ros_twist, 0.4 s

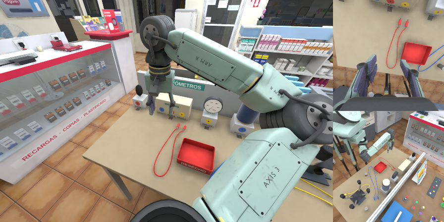R 589 34 231, 2 0 -100, -17 -99 0, 60. Base. Camera 240 3 518, 76 3 -64, 3 -100 0

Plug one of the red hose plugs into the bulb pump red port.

twist: {linear: {x: 0.172, y: -0.112, z: -0.162}, angular: {x: -0.01, y: -0.05, z: -0.28}}
gripper: {position: 0.026}
cmd_vel: {linear: {x: 0.000, y: 0.000}, angular: {z: 0.000}}
